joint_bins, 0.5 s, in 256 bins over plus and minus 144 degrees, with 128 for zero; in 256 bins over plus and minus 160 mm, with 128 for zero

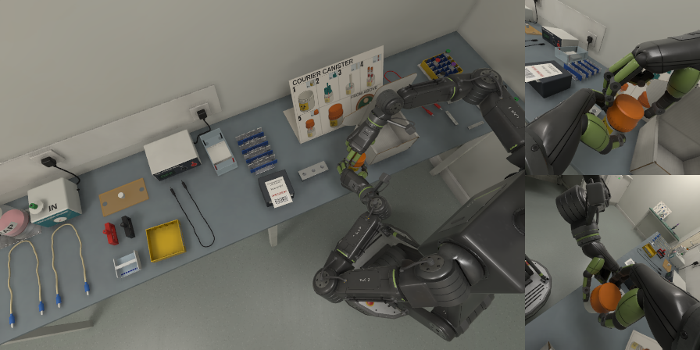R joints 88 26 -89 91 111 -59 -37, 444 21 202, -3 0 -100, -11 99 0, 62, tips 15 8 124, 23 85 126, 6 85 126, -10 41 65, -21 39 60. L joints 30 39 -66 131 -13 -69 135, 436 30 148, 44 -73 -52, -85 -53 3, 48, tips 17 -15 124, 24 -78 126, 7 -78 125, -10 -43 56, -22 -42 51. Torso joints 454. Base. Camera 264 553 1183, 32 -20 -93, -62 -79 -4

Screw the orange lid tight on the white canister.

128 110 129 100 138 93 77 164 128 128 128 128 128 128 128 128 128 128 128 128 128 128 128 128 128 128 128 128 128 128 88 127 127 129 128 128 128 128 128 128 128 128 128 128 128 128 128 128 128 128
